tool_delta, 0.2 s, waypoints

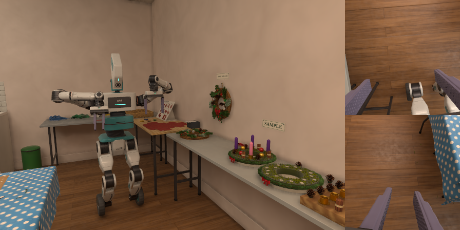R -532 308 1532, 10 86 -49, -98 0 -20, 44. L -146 218 1704, 0 100 0, -89 0 -45, 128. Base. Camera 535, 0 14 99, 100 2 0

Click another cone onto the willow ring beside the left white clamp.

R500500500500500500500 L500500500 B517500498
